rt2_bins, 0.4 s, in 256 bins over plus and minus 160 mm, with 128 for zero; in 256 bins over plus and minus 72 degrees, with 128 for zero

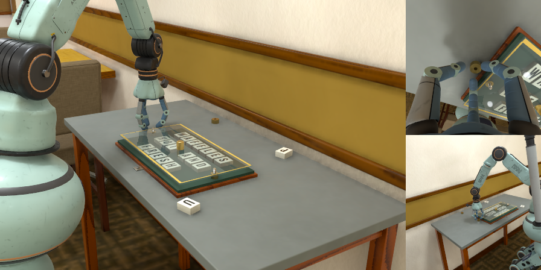R 418 153 37, 0 0 -100, -24 -97 0, 35, tips 0 -25 146, 22 13 146, -22 13 146. Base. Camera -435 -941 498, 66 67 -34, 71 -71 0

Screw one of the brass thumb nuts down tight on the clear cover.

0 127 128 112 128 127 129 204 128 132 128 125 126 128 131 126 128 128 128 128
